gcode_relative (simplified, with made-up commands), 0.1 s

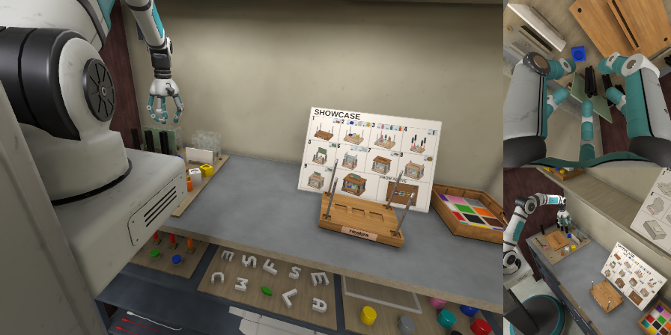R 668 253 213, 0 0 -100, 15 99 0, 57, tips 0 -37 147, 35 -11 147, 21 30 147, -21 30 147, -35 -11 147. Base. Camera -138 -282 486, 87 20 -46, 25 -97 6

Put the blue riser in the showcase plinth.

G91 G1 X9.1 Y-1.8 Z-11.8 A0.0 B0.0 C0.0 S56.9
